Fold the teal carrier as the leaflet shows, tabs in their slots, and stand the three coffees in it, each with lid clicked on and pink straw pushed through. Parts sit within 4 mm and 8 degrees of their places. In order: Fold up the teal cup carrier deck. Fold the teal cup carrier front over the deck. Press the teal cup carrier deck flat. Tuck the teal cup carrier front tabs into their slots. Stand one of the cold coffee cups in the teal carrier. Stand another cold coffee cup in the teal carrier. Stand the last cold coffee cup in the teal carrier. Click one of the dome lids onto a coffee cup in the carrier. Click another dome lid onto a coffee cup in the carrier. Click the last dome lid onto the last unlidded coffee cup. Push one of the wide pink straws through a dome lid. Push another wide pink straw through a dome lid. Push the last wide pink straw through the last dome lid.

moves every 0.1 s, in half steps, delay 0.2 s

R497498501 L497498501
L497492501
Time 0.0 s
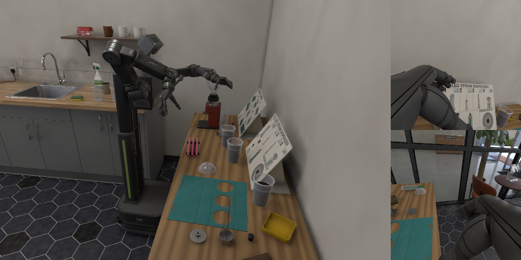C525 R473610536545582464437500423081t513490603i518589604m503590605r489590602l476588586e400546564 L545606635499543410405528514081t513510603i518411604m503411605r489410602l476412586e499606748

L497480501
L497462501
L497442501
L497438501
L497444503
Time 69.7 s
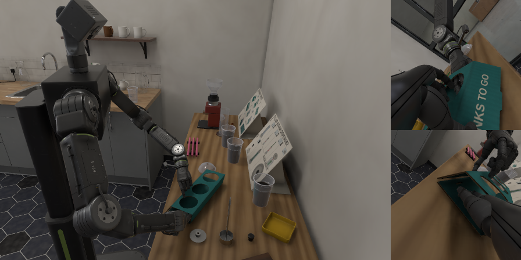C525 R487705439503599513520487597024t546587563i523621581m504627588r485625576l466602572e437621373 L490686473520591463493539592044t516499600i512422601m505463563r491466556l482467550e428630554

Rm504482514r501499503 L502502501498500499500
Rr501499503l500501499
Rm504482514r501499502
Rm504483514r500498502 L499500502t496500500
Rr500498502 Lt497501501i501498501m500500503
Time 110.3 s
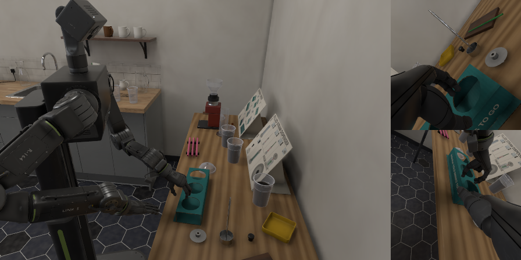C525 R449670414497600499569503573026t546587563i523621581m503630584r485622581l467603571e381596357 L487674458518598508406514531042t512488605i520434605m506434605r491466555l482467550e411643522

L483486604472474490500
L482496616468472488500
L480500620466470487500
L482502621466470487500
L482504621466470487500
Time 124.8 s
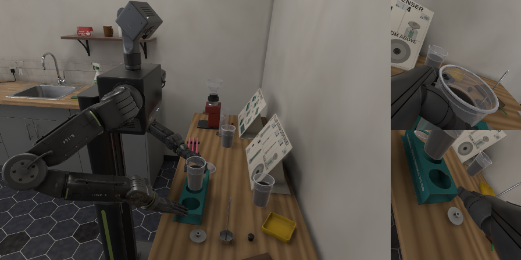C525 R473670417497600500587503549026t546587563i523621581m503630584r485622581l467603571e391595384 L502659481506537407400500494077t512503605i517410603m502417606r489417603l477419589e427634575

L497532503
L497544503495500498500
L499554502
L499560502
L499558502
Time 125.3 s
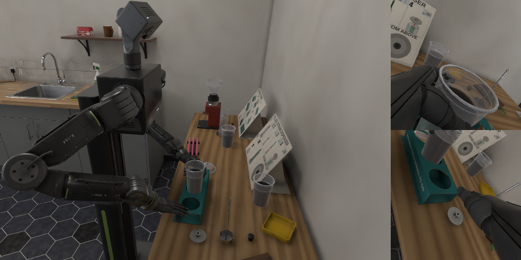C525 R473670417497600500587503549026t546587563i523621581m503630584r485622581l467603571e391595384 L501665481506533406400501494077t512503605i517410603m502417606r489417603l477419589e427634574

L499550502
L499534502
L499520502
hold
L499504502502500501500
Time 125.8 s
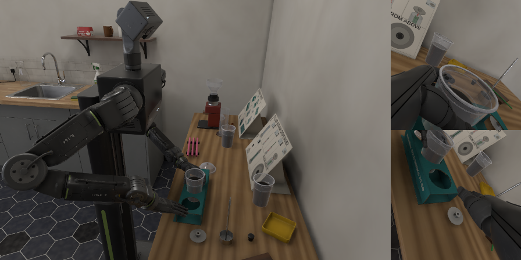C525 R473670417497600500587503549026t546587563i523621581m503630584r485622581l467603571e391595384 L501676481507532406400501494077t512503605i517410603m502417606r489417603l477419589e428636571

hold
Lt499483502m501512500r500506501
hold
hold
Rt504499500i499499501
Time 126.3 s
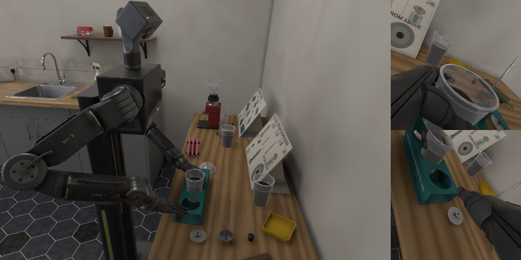C525 R473670417497600500587503549026t546587563i523621581m503630584r485622581l467603571e391595384 L501676481507533406400502494077t513503605i517410603m503416606r489417603l477419589e428636571

Rt520482508i498497503m500498502r500500499
Rt524454522i497494506m500492505r502497502l501500500
Rt506426532i496492507m500485506r503496503l504501499
Rt469413526i497493505m500487503r504490505l506502498 Lt497483502
Rt446427508m500490500r503495501l506502499
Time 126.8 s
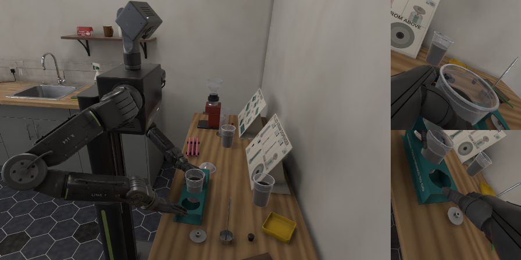C525 R473670417497600500587503549048t569559577i520616586m503624589r486619585l467603571e391595384 L501676481507533406400502494077t513503605i517410603m503416606r489417603l477419589e428636571

Rt456453494r501494501
Rt475477490r500500498
Rt490490494m500499500r500499499l501500500
Rt499496496
R504494502t499504504i500489509m500490509r500491507l502493508 Lt498490502i500502501m501508501r500504501
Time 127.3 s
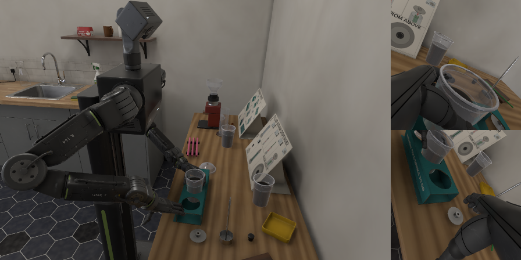C525 R473670417497600500587503549081t516471592i518611590m503611590r489611588l473605570e391595384 L501676481507533406400501494078t513504605i517410603m503416606r489417603l477419589e428636571

R514484502504504500500t498509507r500492507l502493508e495514511 Lt500498500i500501500m500501500r500501500
R529464504510510498500m500491507r500492506e490528524 Lt500501500i500499500m500499500r500499500
R550440507517518496500r500495503l501497503e489552541 Li500499499m500499500r500499500l500498499
R564418509524522495500e501564542 Lt499498501i500498499m500499500r500498500
R577402508528526495500e522564525 L502502501t499499500i500498498m500498500r500498500l500497498
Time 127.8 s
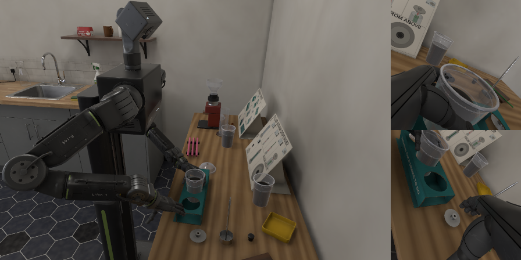C525 R476666418497600503589501546081t513477596i518600598m504601599r490602595l476598578e391597385 L501676481506533406400501494081t514509604i517408602m503414606r489415603l477419589e428637571

R584396508531528494500t500501501 L502500505t499507496i500491494m500490495r500492497l500492495
R578408506528526495500 L501494512t496512493i500487492m500487493r500489495l500488492
R553440504t500501500 L499490517t498512492i500491495m500490495r500490495
Lt500507496i500497499m500496498
R505492502503502499500 L499494508t501501500i500502502
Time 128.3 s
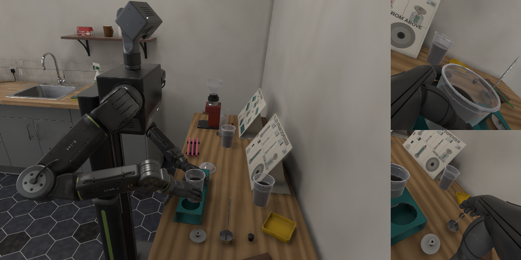C525 R492647419503597523596491528081t513479598i518600599m504600600r490600596l476597579e395609389 L501676482506533406400501494081t512517599i518397595m503403601r489405599l478411585e428636572

Lt501498501i500504503m500501500
L499498502i500504503l499497498
Li500504503
Ll499497498
Ll499497498
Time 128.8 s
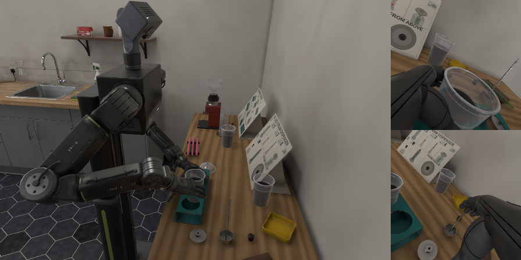C525 R493645420504597525596490526081t513480598i518600599m504600600r490600596l476597579e398610388 L501675483506533406400501494081t512519598i517399598m503401600r489401597l477407582e428635573

R500500500
R503502499 Ll500499499
hold
hold
hold
hold
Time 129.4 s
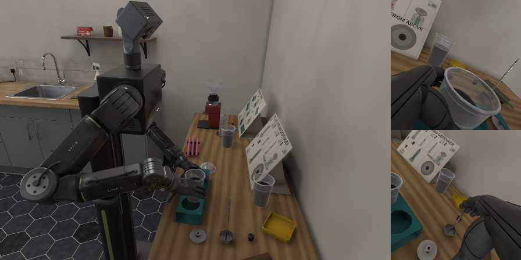C525 R494645419504597525596490526081t513480598i518600599m504600600r490600596l476597579e398610387 L501675483506533406400501494081t513519598i517402599m503401600r489401597l476405581e428635573

R513496510503504499500 L500494511
R529490519507508499500 L500488520
R557482534517516496500 L499478537
R582476547524522495500 L497472551
R601472558528526495500 L496464559
R607470565531530494500 L496464559
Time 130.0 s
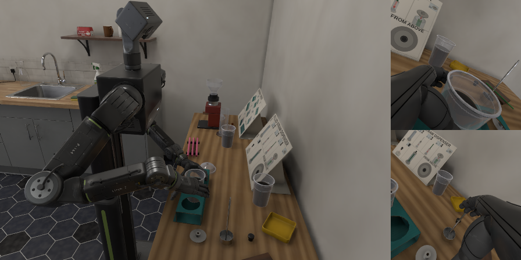C525 R498644422505596528597488521081t513480598i518600599m504600600r490600596l476597579e402614387 L501674486507533406400501493081t513519598i517402599m503401600r489401597l477405581e428634576

R605474564534532493500 L496468549
R597482562536532492500 L497476536
R588492558536534492500 L497486521
R581500555536534492500
R575504553536534492500 L499498502
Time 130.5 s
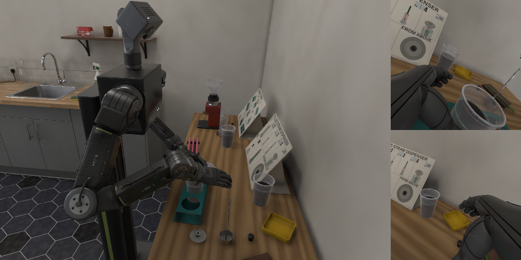C525 R520639435517587547598483497081t513479598i518600599m504600600r489600596l476597579e422630394 L500667497506534406400501494081t513519598i517402599m503401600r489401597l477405581e426627586

R574508550536534492500
R574508550536534494500
R573510552536536494500e537532599
R573510552536536494500e536522582
R571514551536536494500e534514567
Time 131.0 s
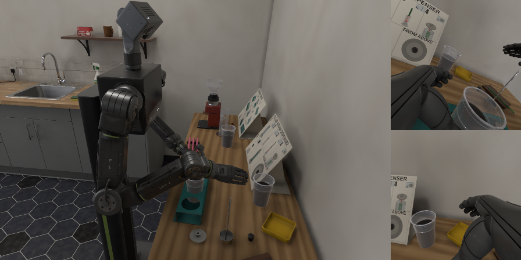C525 R537639446534571561594482469081t513479598i518600599m504600600r489600596l476597579e432642415 L500666498506533406400501494081t513519598i517402599m503401600r489401597l477405581e426626587

R568528545534534493500e531510559
R565548542532530492500e526506555
R558576537529528493500e521504546
R555594535527526494500e522502545
R550606531524524495500e523502556
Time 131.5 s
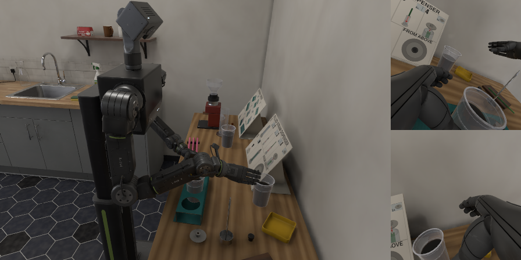C525 R553643456552554567582490444081t513479598i518600599m504600600r489600596l476597579e440646429 L500666498506533406400501493081t513519598i517402599m503401600r489401597l477405581e426626587

R544604528521522496500e526500566
R533586523519518497500e524498559
R522562519513512499500e520496544
R511536509507508499500e513498525
Re507498514
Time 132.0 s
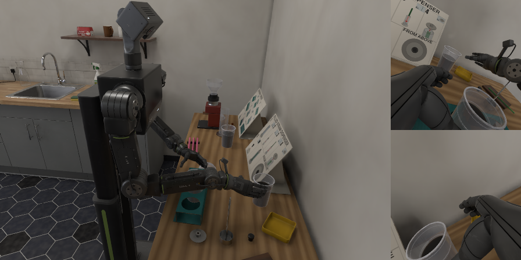C525 R565663463564540565572498430081t513479598i518600599m504600600r489600596l476597579e445646440 L500666498506533406400501493081t513519598i517402599m503401600r489401597l477405581e426626587

hold
hold
hold
hold
hold
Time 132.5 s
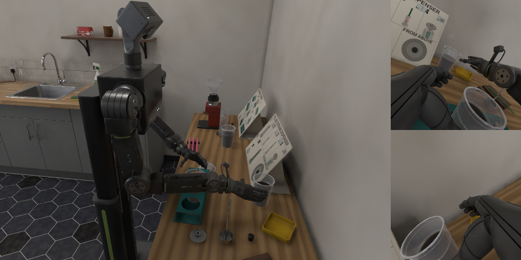C525 R566667464567538564569500428081t513479598i518600599m504600600r489600596l476597579e447645443 L500666498506533406400501494081t513519598i517402599m503401600r489401597l477405581e426626587

hold
R497498497
L496500498
R497498497
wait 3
Re503502479
Re506502457
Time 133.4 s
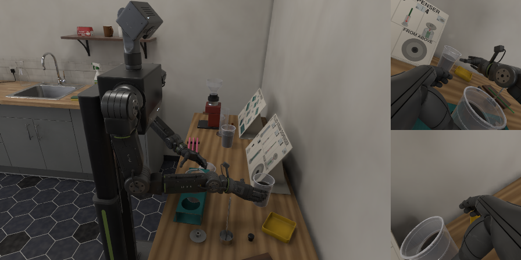C525 R566667464567538564569500428081t513479598i518600599m504600600r489600596l476597579e447645443 L500666498506533406400501494081t513519598i517402599m503401600r489401597l477405581e426626587

Re512500438
Re516496428
Re521492422
Re528488416
Re537482411
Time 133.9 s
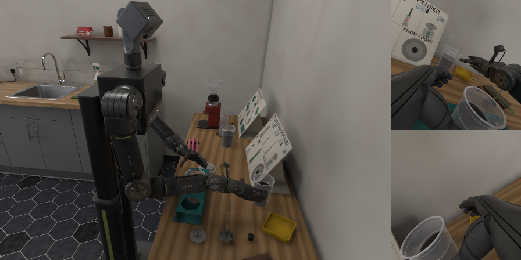C525 R566667464567538564569500428081t513479598i518600599m504600600r489600596l476597579e448645435 L500666498506533406400501494081t513519598i517402599m503401600r489401597l477405581e426626587

R501502503e536482433 L498498499
R508506508e531486470
R522516520e529496513
R534526537e536500547
R542534545
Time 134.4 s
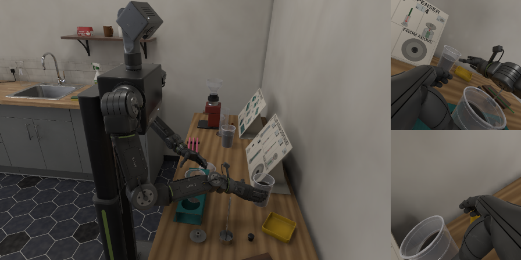C525 R567668464567537564569500428081t513479598i518600599m504600600r489600596l476597579e455643420 L500666498506533406400501494081t513519598i517402599m503401600r489401597l477405581e426626587

R544534548
R541532542
R534526537
R523520528
R515512520
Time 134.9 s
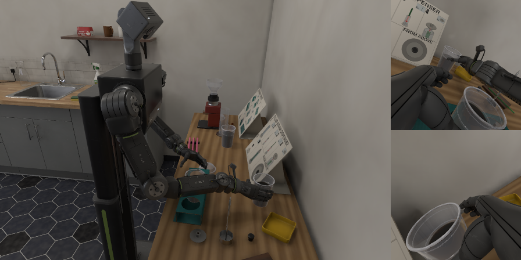C525 R576675473567537564569500428081t513479598i518600599m504600600r489600596l476597579e463642433 L500666498506533406400501493081t513519598i517402599m503401600r489401597l477405581e426626587

R507508510
R503502503
hold
hold
Ri500498501m500499501l500499501
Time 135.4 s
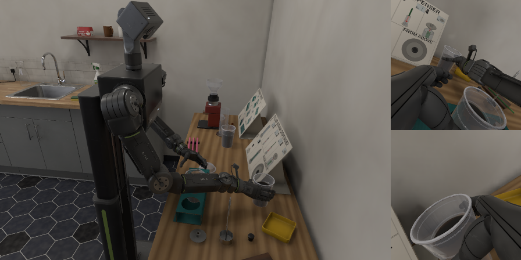C525 R579677477567538564569500428081t513479598i518600599m504600600r489600596l476597579e467641440 L500666498506533406400501494081t513519598i517402599m503401600r489401597l477405581e426626587

Rt500504502i500492504m500494503r500496503l500495504
Rm500494503
Rt500504502i500494503m500494503r500495503l500496503
Ri500501500m500495503r500495503l500496503
Rt500502501m500495502r500495503l500496503
Rt500502501m500495501r500495502l500495503
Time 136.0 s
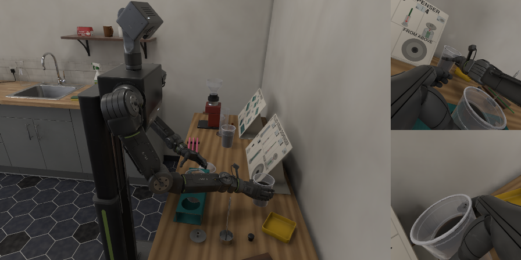C525 R579677477567538564569500428081t512483600i518593602m504593603r490595599l476592583e467641440 L500666498506533406400501494081t513519598i517402599m503401600r489401597l477405581e426626587

Rt500503502m500495501r500494501l500495503
Rt500503502i500499500m500496500r500495501
Rt500504502m500494500r500494500l500499501
Rt500504502m500495500r500494500
Rt500504502m500500501r500495500l501499501
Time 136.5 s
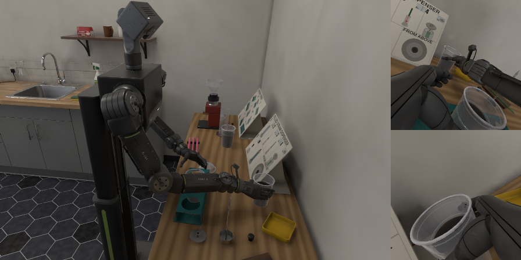C525 R579677477567538564569500428081t512487602i518594601m504586605r490587602l476585587e467641440 L500666498506533406400501494081t513519598i517402599m503401600r489401597l477405581e426626587

Rr500494500l501497502
Rt500506501i500497501m500497500r500501500l500498501
R500500500502500501500t501514503i500493502m500493500r500500501
Rt501523503i499489503m500491500
Rr500495501
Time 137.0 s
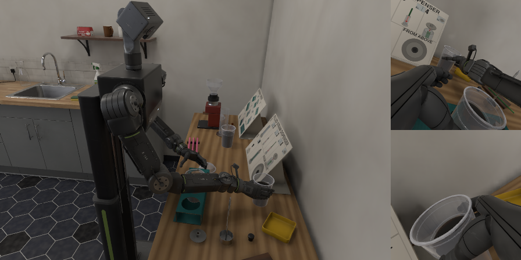C525 R579677477567538564569500428081t512491604i518592602m504585605r489584602l477582589e467641440 L500666498506533406400501494081t513519598i517402599m503401600r489401597l477405581e426626587

Rt500521503i500490504m500487500l500499500
Ri500490504
Rr500495501
R498500499r500496500
hold
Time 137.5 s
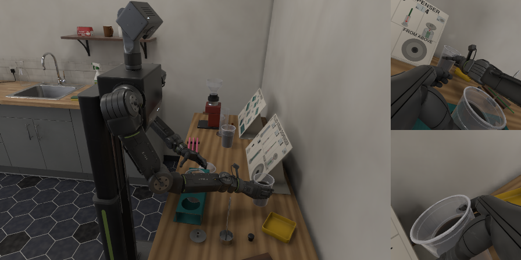C525 R579677477567537564569500428078t512495605i518589604m504582606r489582603l477579590e467641440 L500666498506533406400501494081t513519598i517402599m503401600r489401597l477405581e426626587

hold
R498490499500500500500
R498478499m500490499r500496500
R492458494
R479440489502498501500
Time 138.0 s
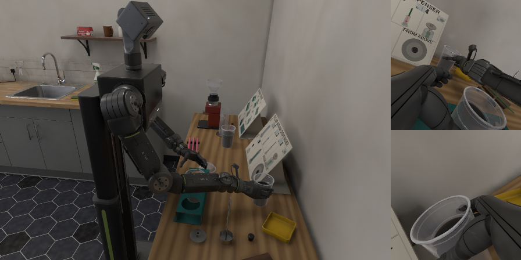C525 R579677477567537564569500428077t512495605i518588604m503582606r489581602l477578590e467641440 L500666498506533406400501494081t513519598i517402599m503401600r489401597l477405581e426626587

R454426480503498503500r501495501
R432418475504496506500e462500398
R412420468506494507500e450496391
R400426465506492507500e441492391
R389444460504490506500e427490402
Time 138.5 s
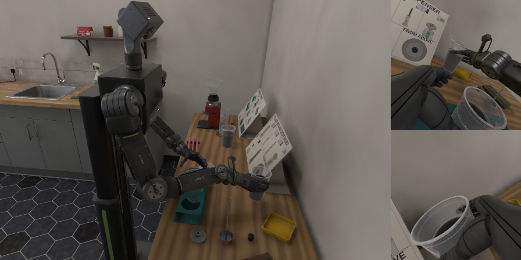C525 R572664473566538565569503428077t511495605i518588604m503582605r489581602l477579590e462642428 L500666498506533406400501494081t513519598i517402599m503401600r489401597l477405581e426626587

R385462458502490505500t502521503i500491502r501496500e417486411
R379478458503490503500e405480417
R376488459502490501500e398472424
R374488460501490498500i499493502m500490500e394464427
R373482461501490498500e393456431
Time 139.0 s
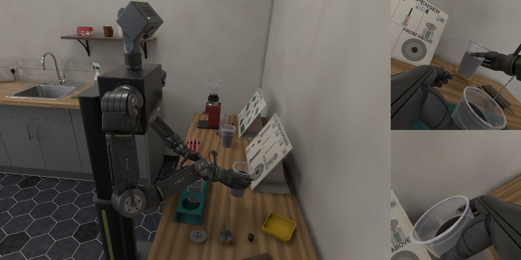C525 R548655465560540570574508433078t511495605i518587604m503582605r489582602l477579590e447640408 L500666498506533406400501494081t513519598i517402599m503401600r489401597l477405581e426626587

R373474466500488496500e394446434
R376468469498486495500e396438439
R378478475499486493500e391434454
R382496481499486493500e386436476
R388522486500486491500e380448510
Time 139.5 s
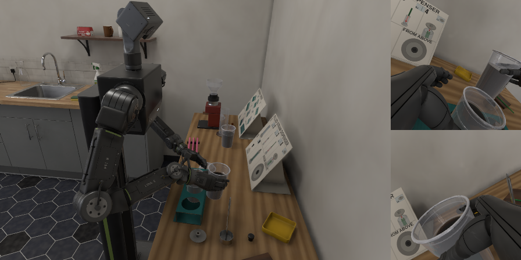C525 R522651458554539574579506439078t512495605i517589604m502583605r489582602l477580590e424630393 L500666498506533406400501494081t513519598i517402599m503401600r489401597l477405581e426626587

R398542492498484490500
R418548497499486493500
R441542500498490495500
R467526501
Rt501520502i501492502m502489500r501495501
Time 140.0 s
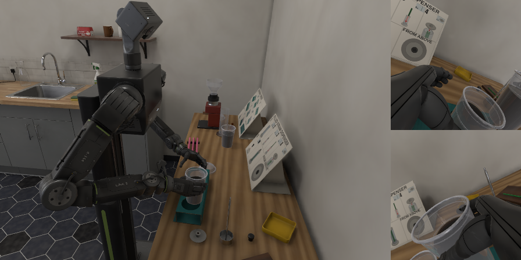C525 R501656456549537579585501447078t512495605i517589604m502583605r489582602l477580590e400620396 L500666498506533406400501494081t513519598i517402599m503401600r489401597l477405581e426626587

R496504498
hold
hold
hold
hold
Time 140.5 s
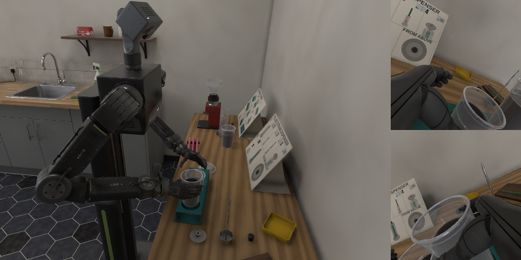C525 R498659456548537580586500448075t512497605i517587604m504582606r489582602l477580590e393620403 L500666498506533406400501494081t513519598i517402599m503401600r489401597l477405581e426626587

hold
R501500503
hold
hold
hold
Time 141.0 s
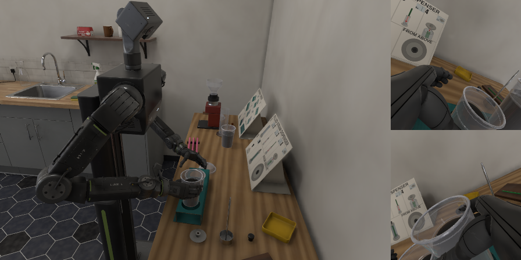C525 R498659456548537579586500448075t512497605i517587604m504582606r489582602l477580590e393620403 L500666498506533406400501494081t513519598i517402599m503401600r489401597l477405581e426626587

R498500499
R496502498503500499500
R497512497503500497500
R497522497504500495500
R496536498
